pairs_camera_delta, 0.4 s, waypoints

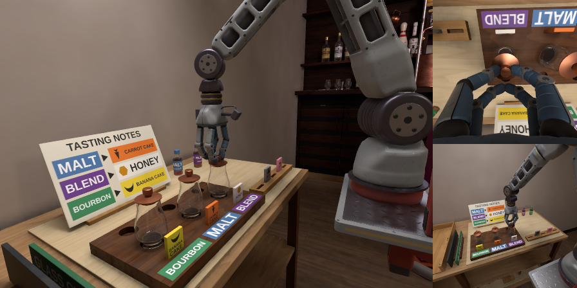R -9 35 704, 3 98 21, -54 19 -82, 14, tips 18 -13 146, 18 17 146, -18 6 143, -18 -6 143. Base. Camera 336, -3 -98 -21

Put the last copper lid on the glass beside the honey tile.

position x=+0 y=+3 z=+1 grip=+1 thumb thumb_x=+0 thumb_y=-1 thumb_z=+0 index index_x=+0 index_y=+1 index_z=+0 middle middle_x=+0 middle_y=+1 middle_z=+0 ring ring_x=+0 ring_y=-1 ring_z=+0
